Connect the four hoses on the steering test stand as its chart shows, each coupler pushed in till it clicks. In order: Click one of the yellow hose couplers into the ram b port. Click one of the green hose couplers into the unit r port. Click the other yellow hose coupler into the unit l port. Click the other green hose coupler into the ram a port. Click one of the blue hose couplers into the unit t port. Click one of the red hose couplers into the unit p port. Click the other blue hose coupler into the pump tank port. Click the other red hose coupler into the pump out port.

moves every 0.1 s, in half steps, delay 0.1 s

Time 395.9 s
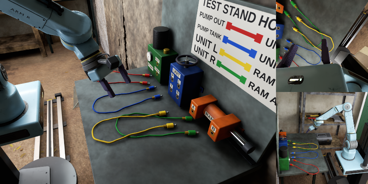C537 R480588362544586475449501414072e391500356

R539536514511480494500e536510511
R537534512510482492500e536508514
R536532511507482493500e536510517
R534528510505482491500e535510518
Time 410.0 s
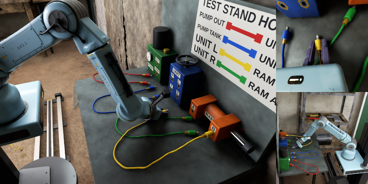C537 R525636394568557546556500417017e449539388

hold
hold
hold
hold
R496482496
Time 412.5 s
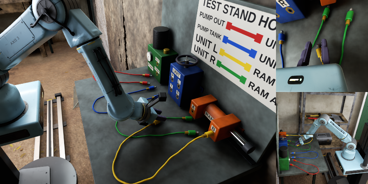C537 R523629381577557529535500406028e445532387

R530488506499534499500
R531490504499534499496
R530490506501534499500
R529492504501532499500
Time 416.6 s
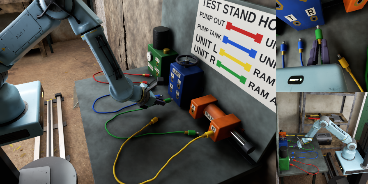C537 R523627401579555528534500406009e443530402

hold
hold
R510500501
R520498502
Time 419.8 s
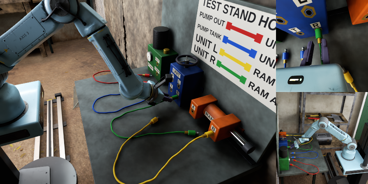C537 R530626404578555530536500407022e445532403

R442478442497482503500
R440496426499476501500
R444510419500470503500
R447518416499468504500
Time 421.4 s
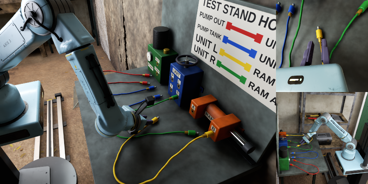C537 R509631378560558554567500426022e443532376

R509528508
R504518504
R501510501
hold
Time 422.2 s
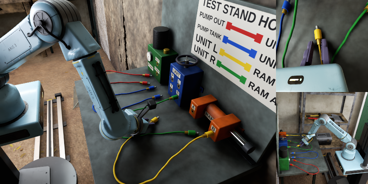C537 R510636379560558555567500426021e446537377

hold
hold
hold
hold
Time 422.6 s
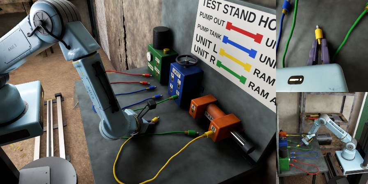C537 R510636379560558555567500426009e446537377

hold
R500482500
R501460501
R506440514500504500500
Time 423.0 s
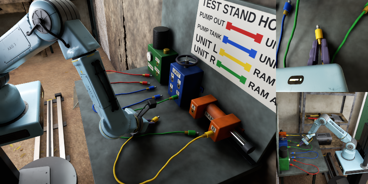C537 R510633379560558554567500426009e446536377

R514436526500510500500
R522446541500518500500
R528460553500528500500
R531468561500532500500
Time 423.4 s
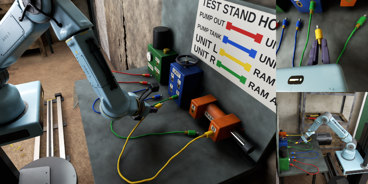C537 R514621386566558548559500419009e440526383

R530470562500530500500
R528474555500528500500
R526478546499524499500
R525486531499514499500
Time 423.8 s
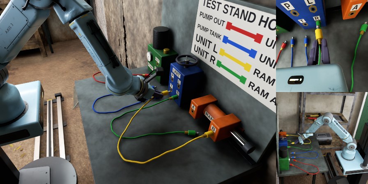C537 R520615399574558532540500408009e436521397

R524492522500506500500
R515498511
hold
hold
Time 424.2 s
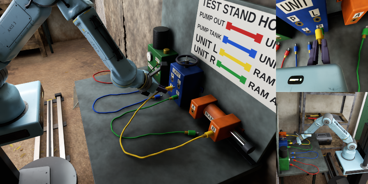C537 R524613403576558529535500406009e436521403

hold
R510498501
R519498503
R520498505
R519498506
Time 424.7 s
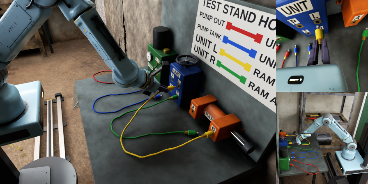C537 R526613403576558529535500406009e437522403

R519500506
R517502505
R519500506
R523500507
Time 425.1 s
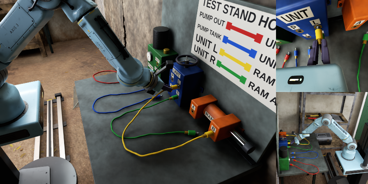C537 R529613404576558529536500407009e438523403

R523498507e507508495
R527498509
R523498507
hold
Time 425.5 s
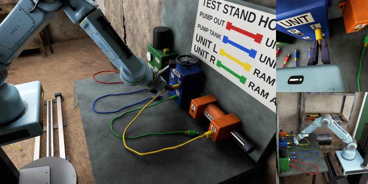C537 R531613405575559529536500407009e439524402

hold
R509498502
R499498499
R497498497
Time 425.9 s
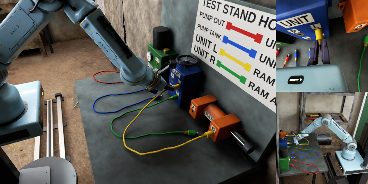C537 R531613405575559529536500407009e439524402

hold
hold
R497498497500500500513
hold
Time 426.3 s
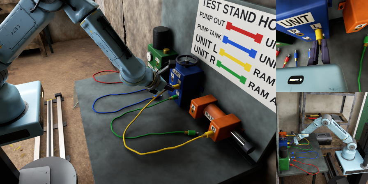C537 R531613405576558529536500407009e439524402

hold
hold
hold
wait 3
R485484492
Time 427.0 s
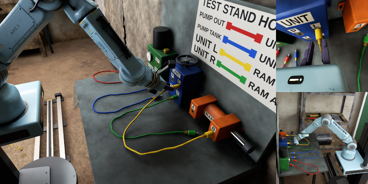C537 R531613405576558529535500407022e439524402

R472470480
R471466460499508499500
R482474443500516497500
R501498428501524499500
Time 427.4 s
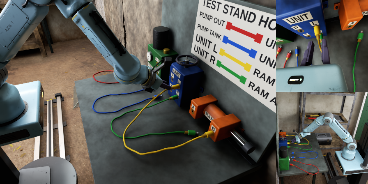C537 R527608400577558527533499406022e434519400

R517524413501530499500
R524546414500532497500
R520554416498530496500
R518556421500528497500
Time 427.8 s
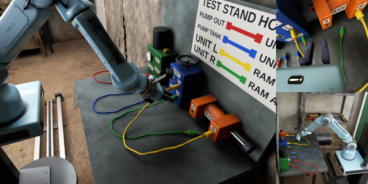C537 R529612383582557510513500401022e438523399

R518552427500526497500
R513540444500522497500
R510528463500514497500
R505514483
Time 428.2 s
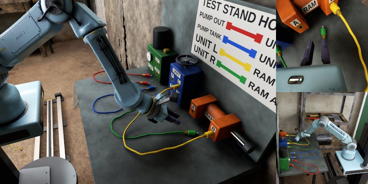C537 R533623367583555495494500400022e446533399

R503504494500502500500
R500500500
hold
R501502501
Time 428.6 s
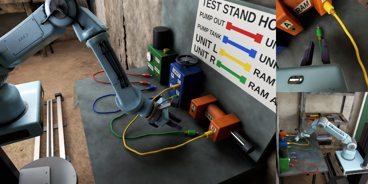C537 R534625365583555492491500400022e447535399

R511514502500502500500
R523526505e516526501
R526534504e520534499
R523534502500502500500e520536502
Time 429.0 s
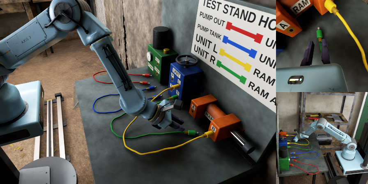C537 R537628366583555492490500401022e449539399

R520534502e517534502
R513528501
R504518498
R503508500
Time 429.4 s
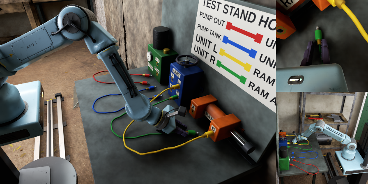C537 R541635366583555491489500401022e453546399

hold
hold
R500502500500500500478
hold
hold
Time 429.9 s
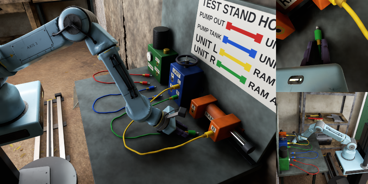C537 R541636366583555491489500401021e453547399

hold
hold
hold
hold
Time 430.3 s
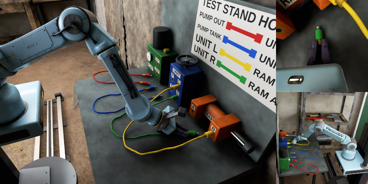C537 R541636366583554491489500401009e453547399

hold
R500482500
R497464500500498500500
R490460508500488500500
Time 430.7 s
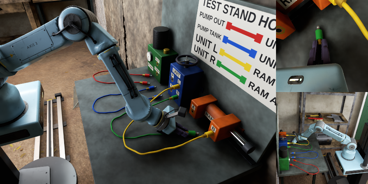C537 R541634366583555491489500401009e453546399

R482470514500478500500
R478480518500472500500
R477486522500470500500
R480488525500468500500
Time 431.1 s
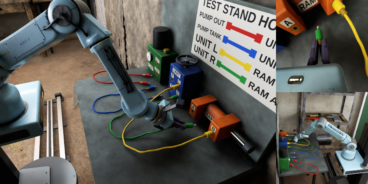C537 R537628368584555502503499400009e449538394

R484488526500468500500
R488488525501468501500
R494490522501472501500
R501494517501482499500
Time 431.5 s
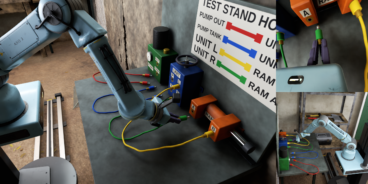C537 R533625374581555522527499404009e447535388

R505496513501490499500
R505498507
hold
hold
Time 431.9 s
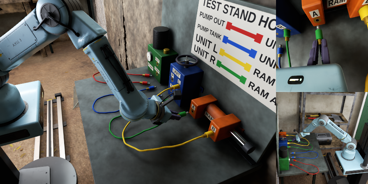C537 R534624377579554530535500406009e447535386

hold
R510498504
R519498506
R522500506
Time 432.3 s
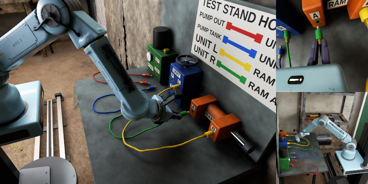C537 R535624377579554530535500406009e447535386

R517500505e504508496
R517498505
R517498505
R519498506
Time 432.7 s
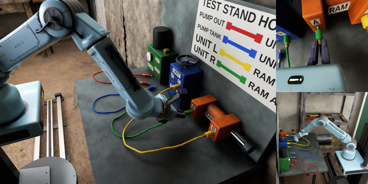C537 R539624378578555530536500407009e448537386

R522500509
R523500507
R527500509
R524500509
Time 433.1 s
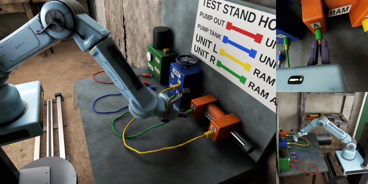C537 R541624379578555530536500407009e449539386

R519498506500502497500
hold
hold
R509498502
R499498499
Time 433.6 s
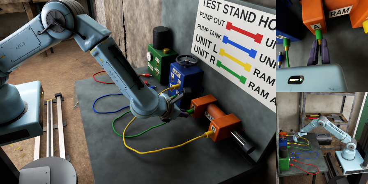C537 R542624379578555530536500407009e449539387

R496498499
hold
hold
R497498497500500500513
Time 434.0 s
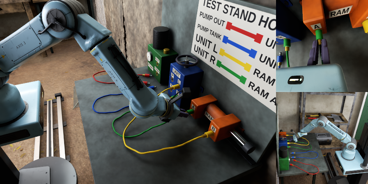C537 R541624379578555529535500406009e449538387

hold
hold
hold
hold
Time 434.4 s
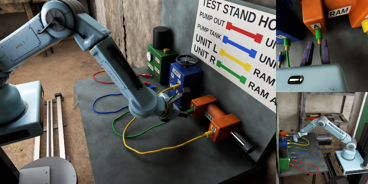C537 R541623379578555529535500406022e449538387

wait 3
R484484491
R467466486
R452450502
R445444531
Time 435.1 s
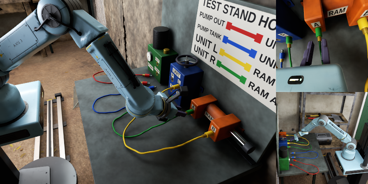C537 R538620377579554529535500406022e446534386

R445448558499500501500
R445460575499502504500
R445482587
R443498589500502503500
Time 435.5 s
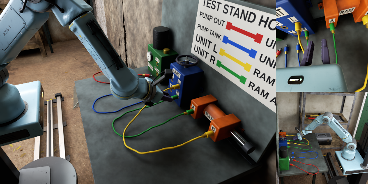C537 R525609388578556529535500406022e436520394

R446512586499502504500
R447524585497502503500
R456548566499502501500
R471568544
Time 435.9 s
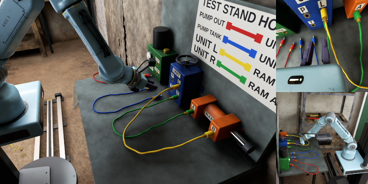C537 R513611407577557527533500406022e430515407

R484564526
R491544516
R495522506
hold
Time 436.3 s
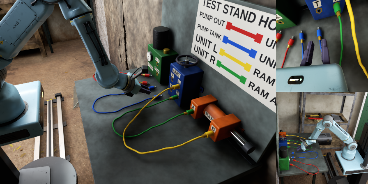C537 R508624414577558527533500406022e435522415

hold
R500500500
R501504501
R510514507
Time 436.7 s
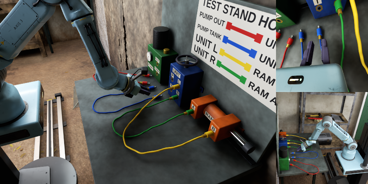C537 R508625414577558527533500406022e435523415

R519526512500502500500
R523534513
R520534510
R516532506e520528502
